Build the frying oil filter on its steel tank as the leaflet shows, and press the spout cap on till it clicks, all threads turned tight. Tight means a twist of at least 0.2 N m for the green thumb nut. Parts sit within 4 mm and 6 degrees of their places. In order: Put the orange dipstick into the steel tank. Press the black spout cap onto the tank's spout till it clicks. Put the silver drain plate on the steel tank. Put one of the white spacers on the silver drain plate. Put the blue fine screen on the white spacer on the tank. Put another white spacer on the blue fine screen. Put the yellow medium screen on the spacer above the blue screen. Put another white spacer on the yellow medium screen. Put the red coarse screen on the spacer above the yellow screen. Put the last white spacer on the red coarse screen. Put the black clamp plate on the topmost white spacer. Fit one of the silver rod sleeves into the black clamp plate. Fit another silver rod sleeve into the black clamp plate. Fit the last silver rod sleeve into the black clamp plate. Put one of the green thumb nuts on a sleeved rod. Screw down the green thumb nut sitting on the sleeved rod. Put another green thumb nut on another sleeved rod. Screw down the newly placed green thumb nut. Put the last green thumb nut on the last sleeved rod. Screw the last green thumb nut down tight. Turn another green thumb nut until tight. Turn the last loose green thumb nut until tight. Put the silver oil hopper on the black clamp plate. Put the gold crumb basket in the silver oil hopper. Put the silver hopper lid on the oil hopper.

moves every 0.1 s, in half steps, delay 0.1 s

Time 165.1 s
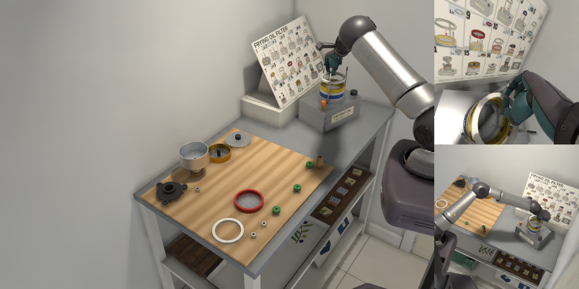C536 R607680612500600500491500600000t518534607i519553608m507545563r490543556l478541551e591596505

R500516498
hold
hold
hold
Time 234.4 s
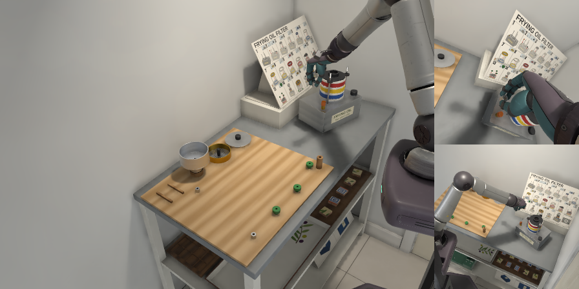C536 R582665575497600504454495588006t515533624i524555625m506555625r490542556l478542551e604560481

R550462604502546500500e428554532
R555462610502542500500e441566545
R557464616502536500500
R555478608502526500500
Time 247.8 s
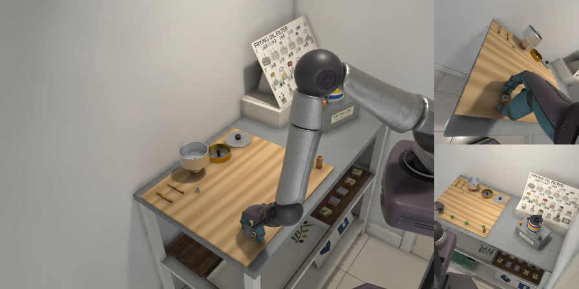C536 R510720435497600505446494584032t515523624i524571626m507571625r490541566l479539560e546585426

hold
Rt500505500i500494500m500495500
Rt500504500i500494500m500495500
Rt500504500i500494500m500495500
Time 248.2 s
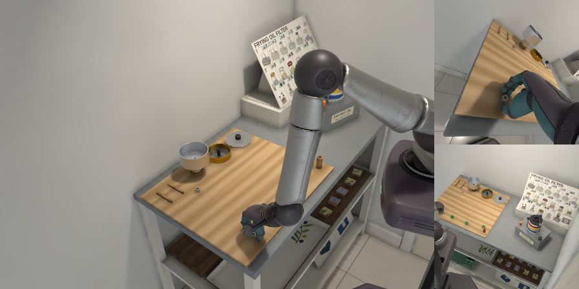C536 R510720435497600505446494584021t515529624i524564626m507565625r490541566l479539560e546585426

Ri500494500m500495500
Rt500504500i500494500m500495500
Rt500504500i500494500m500494500
Rt500504500i500493500m500494500
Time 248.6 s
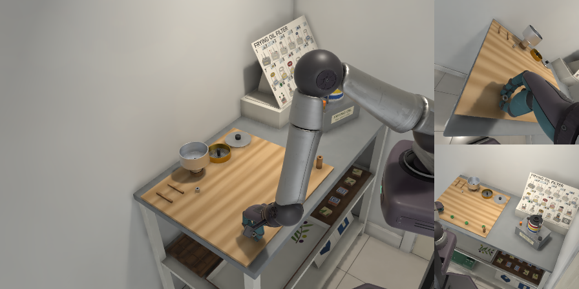C536 R510720435497600505446494584011t515532624i524558626m507559626r490541566l479539560e546585426

Rt500502499i499497499m499499499
Rt501507498i499496498m499498498r500500499l500500499
Rt501512496i498495497m499496497r500500497l501500497
R502498500i499498498
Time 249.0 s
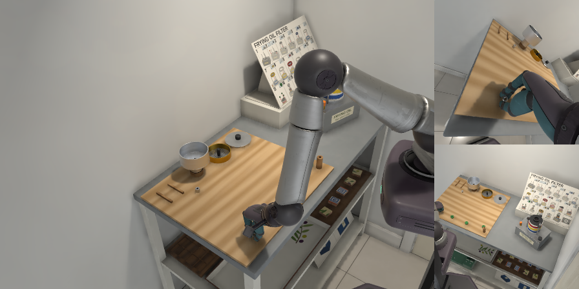C536 R510720435497600505446494584008t515532625i524553626m506557625r490541565l479539559e546585426

R502494502t502510497i499500498m500498499r500500497l501501497
R502488502r500500497
R502480502t502508498i499497497l500500498
R502476500i499495498r500500497l500500498
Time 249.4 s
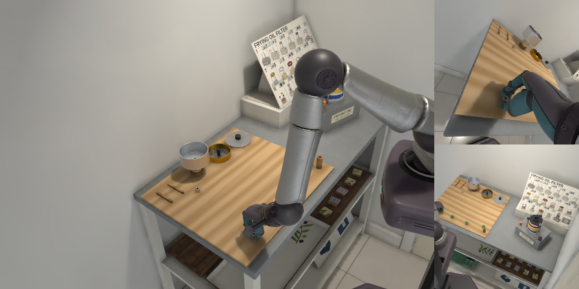C536 R510719435497600505446494584007t514534624i523555626m506557625r490541561l479540556e547585427

R502468500
R504466500r500501497l500501498
R502472502l500501498
hold
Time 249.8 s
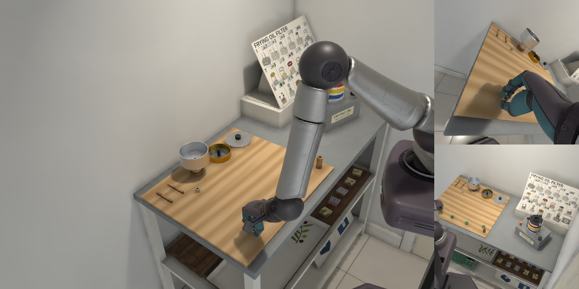C536 R510714435497600505446494584007t515534624i524555626m506557625r490541558l479540553e549580427

Rt502508498m500496499r499501498l500501499
Rl500501499
Rt501509498i499494498r500501499
Rm500496498
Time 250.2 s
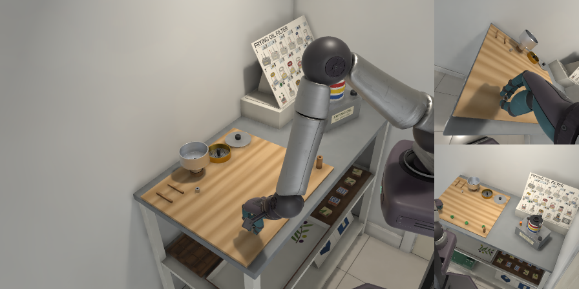C536 R510713435497600505446494584007t515534624i524555626m506557625r490542556l478541551e550579427

R511488511t501509497
R522468528
R538452555500502500500t501510497
R557446582
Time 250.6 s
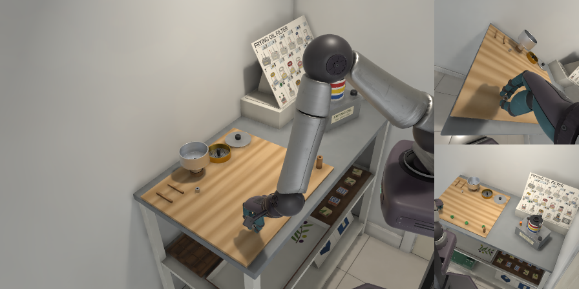C536 R512710438497600505446494584006t515534624i524555626m506557625r490543556l478542551e553575430

R568448601500504500500
R575454611500504500500m500495498
R577458612500506500500
R577460612500508500500
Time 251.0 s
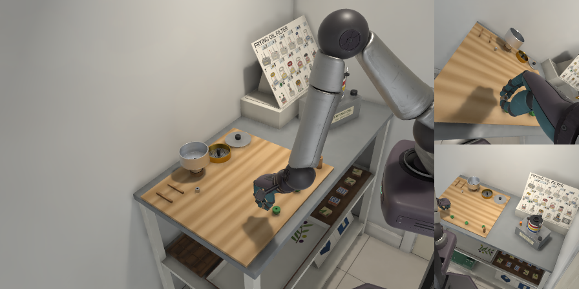C536 R521702452497600505448494585006t515534624i524555626m506557625r490543556l478542551e560567436

R577462612500508500500
R577462612500508500500e563462557
R579462614500508500500
R579462614500508500500
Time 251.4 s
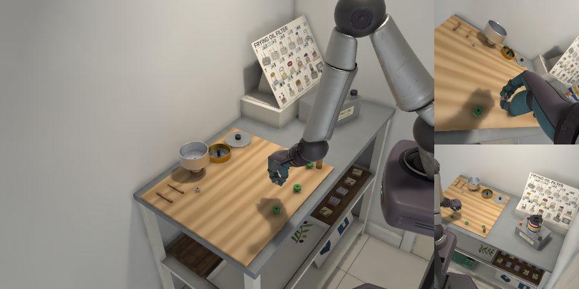C536 R536695474497600505452494587006t515534624i524555626m506557625r490543556l478542551e574558447

R579462612500508500500
R577462612500508500500
R577462612500508500500
R577462612502508500500
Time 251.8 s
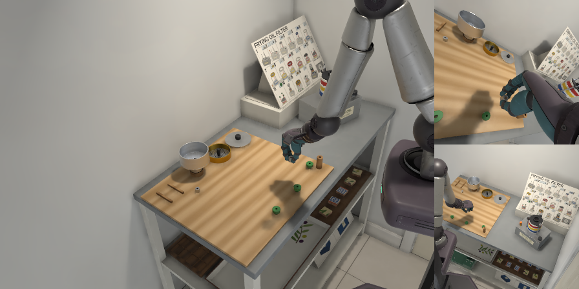C536 R547689491497600505455494589006t515534624i524555626m506557625r490543556l478542551e583554453

R577460612502508500500
R577460612502508500500
R577462612500508500500
R577462612500508500500
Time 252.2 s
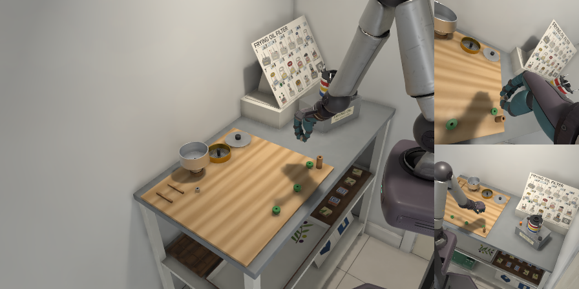C536 R560683510498600506460494591006t515534624i524555626m506557625r490543556l478542551e595551458

R579462612500508500500
R577460612500508500500
R577460612502508500500
R577460612502508500500
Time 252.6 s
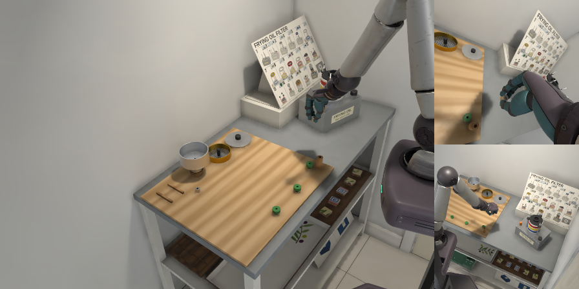C536 R573676530498600505464494593006t515534624i524555626m506557625r490543556l478542551e606550463

R577462610502508500500
R577462610500508500500t502510497i498493497
R577462610500508500500
R577460610500508502500
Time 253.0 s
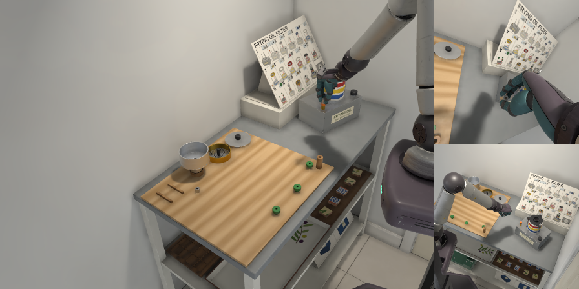C536 R586670549498600506468494595006t515534624i524555626m506557625r490543556l478542551e617551469

R577460610502508502500
R575460611502508502500
R575462611502508500500
R575462611500508500500
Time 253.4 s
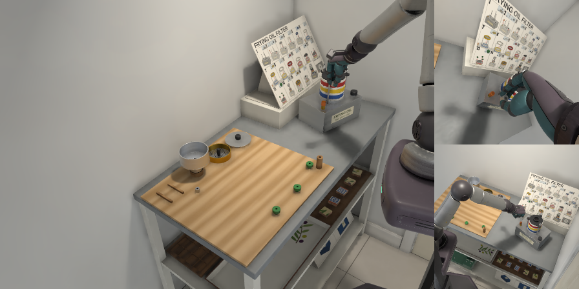C536 R601662571498600506473494596006t515534624i524555625m506557625r490543556l478542551e629556478

R575464611
R575468611500506500500
R570480601
R558498582
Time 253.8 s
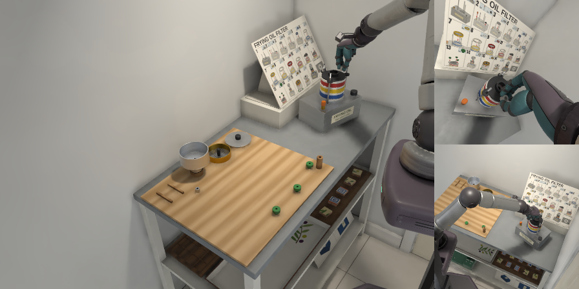C536 R612657588498600506476494597006t515534624i524555625m506557625r490543556l478542551e634562484

R538508555
R520508527
hold
hold
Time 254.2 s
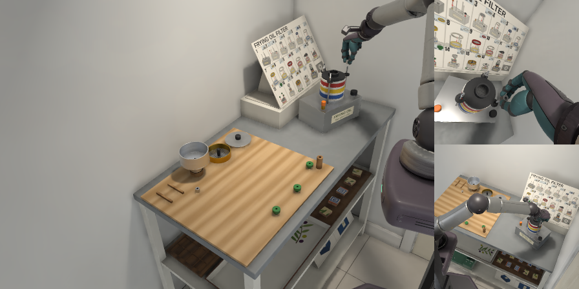C536 R620658600498600505478494597006t515534624i524555625m506557625r490543556l478542551e638569492

hold
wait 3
R500498496
R498498494
hold
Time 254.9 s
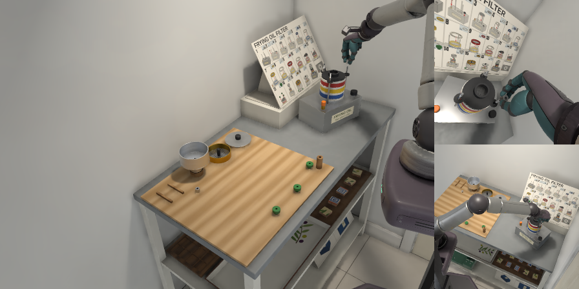C536 R620658600498600506478494597006t515534624i524555625m506557625r490543556l478542551e638569492

hold
hold
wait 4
R500502498
R500508498
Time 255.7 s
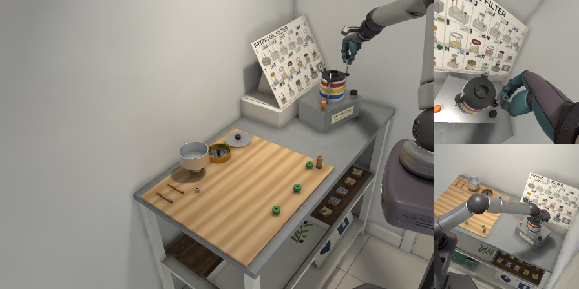C536 R620658600498600506478494597006t515534624i524555625m506557625r490543556l478542551e638569491

R500512498
R500514498
R500514498
R500514498
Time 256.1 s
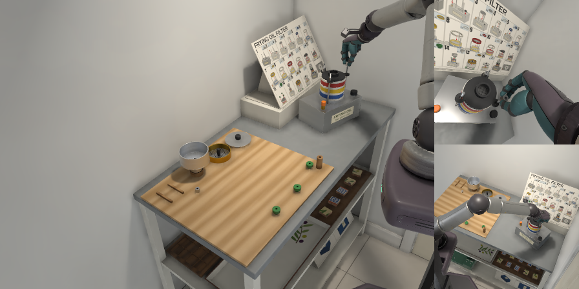C536 R620660600498600506478494597006t515534624i524555625m506557625r490543556l478542551e638570492

R500510496
R500506496
hold
hold
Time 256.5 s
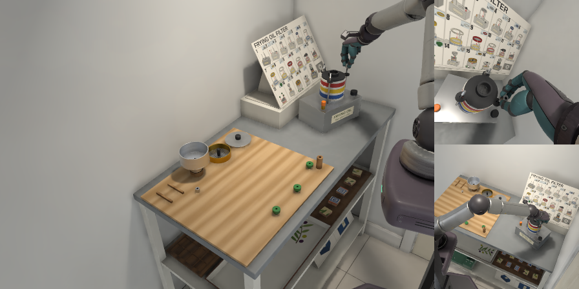C536 R620662600499600506478494597006t515534624i524555625m506557625r490543556l478542551e638571493

R500498498i499494498
hold
hold
R500510498
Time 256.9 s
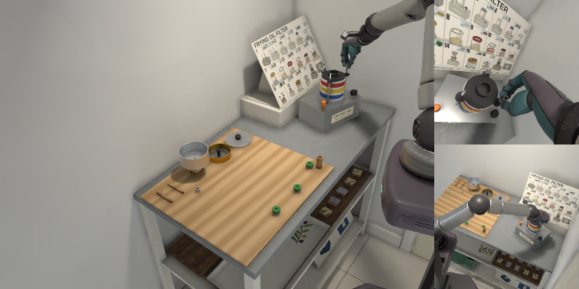C536 R620662600499600506478494597006t515534624i524555626m506557625r490543556l478542551e638571493

R500522498
R500528498
R500524496
R500514496
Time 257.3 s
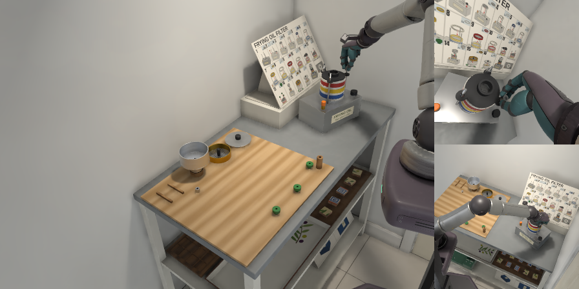C536 R620666600498600506478494597006t515534624i524555626m506557625r490543556l478542551e638572494

hold
hold
R502496498
R502488498
hold
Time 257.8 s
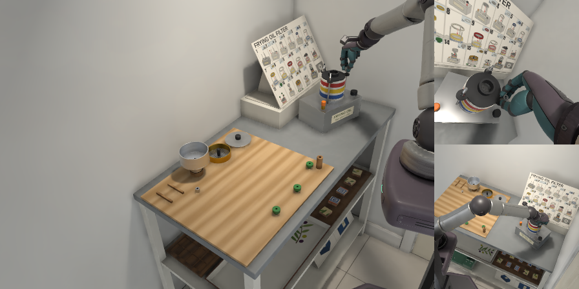C536 R620666600498600506478494597006t515534624i524555626m506557625r490543556l478542551e638573494

R500488496
R500494496
hold
hold
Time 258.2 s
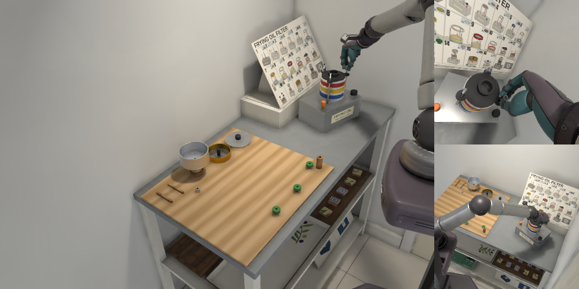C536 R620665600498600506478494597006t515534624i524555626m506557625r490543556l478542551e638572494

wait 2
R500500498
R502504498
R502510498
R502514498
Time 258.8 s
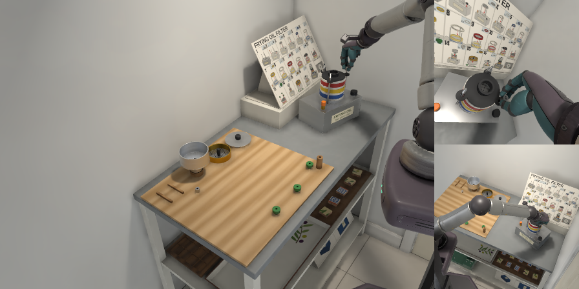C536 R620666600498600506478494597006t515534624i524555626m506557625r490543556l478542551e638572494

hold
hold
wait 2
R500504498
R500508498
